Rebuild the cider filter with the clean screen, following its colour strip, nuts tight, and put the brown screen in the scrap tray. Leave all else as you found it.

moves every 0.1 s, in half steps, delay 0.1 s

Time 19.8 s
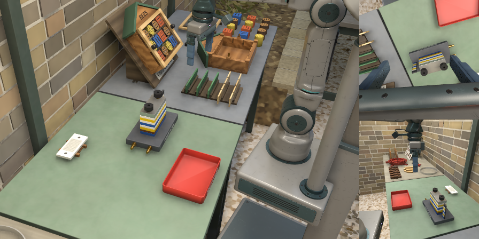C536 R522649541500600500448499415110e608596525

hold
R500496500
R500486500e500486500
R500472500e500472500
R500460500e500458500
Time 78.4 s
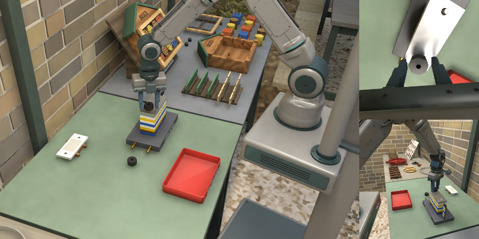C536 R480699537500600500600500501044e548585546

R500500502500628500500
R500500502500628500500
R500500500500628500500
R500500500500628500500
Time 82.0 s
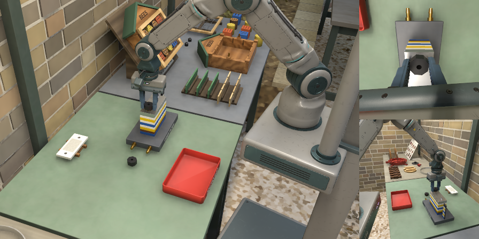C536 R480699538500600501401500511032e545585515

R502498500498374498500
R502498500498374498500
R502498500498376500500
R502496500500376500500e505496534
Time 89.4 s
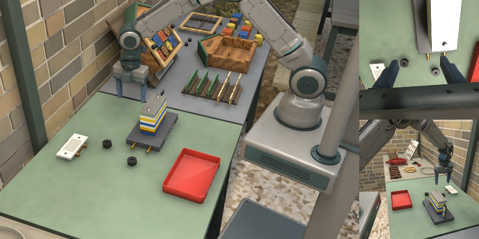C536 R471691541500600500595500469075e548585546

R569504546
R548512533
R524522517
R510530508
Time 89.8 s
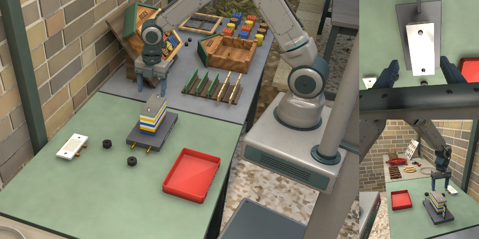C536 R484692550500600499595500469075e554581549

R502522502
R500510500
hold
hold
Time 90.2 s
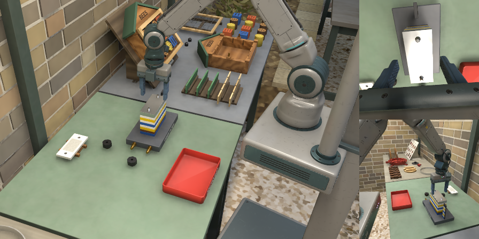C536 R484696550500600500595500469075e553582550

hold
R502522500
R502548500
R502576500
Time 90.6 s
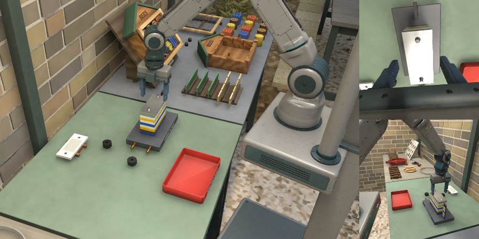C536 R485700550500600500595500469075e551584550

R500586500
R500582502
R500570500
R500548500
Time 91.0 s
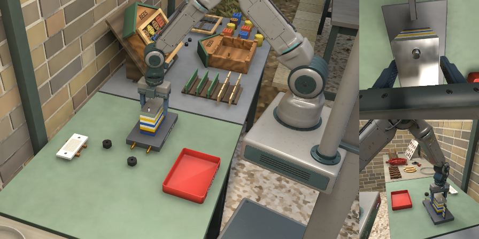C536 R485715551501600500595499469075e544590552

R500532500
R500514500
hold
R500500500
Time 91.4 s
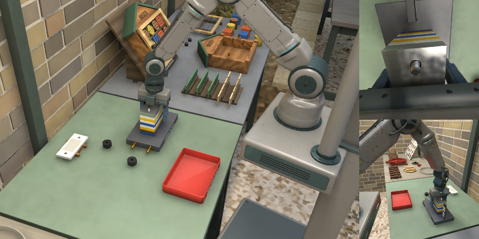C536 R485721550500600500595500469075e541594552

R500500500500500500460
R500500502500500500460
R500500500500500500460
R500500500500500500490
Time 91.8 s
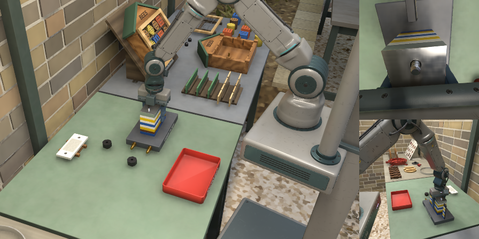C536 R485721550500600500595500469056e541594552

R500500500500500500490
R500500500500500500490
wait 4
R500486500
R500468500
R500440500
R500416500
R500406500
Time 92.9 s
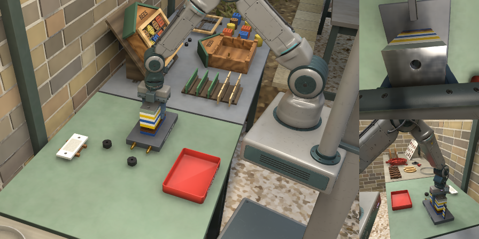C536 R485713550500600500595500469056e546589551

R500408502
R500426500
R500446500
R500472500
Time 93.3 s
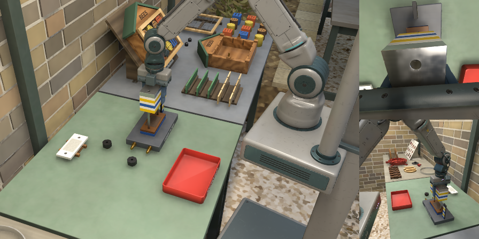C536 R485697551500600500595500469056e553582550

hold
hold
hold
hold
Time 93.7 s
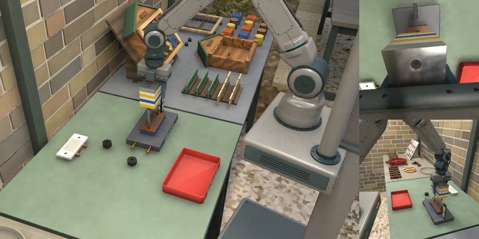C536 R484695551500600500595500469056e553582550

R483488506
R460480513
R435478520
R421488523500500502500
R422510525
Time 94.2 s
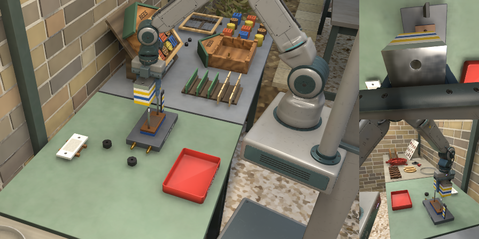C536 R475693553501600500595499469056e548587552

R429534523
R439564521
R447588518
R454604514
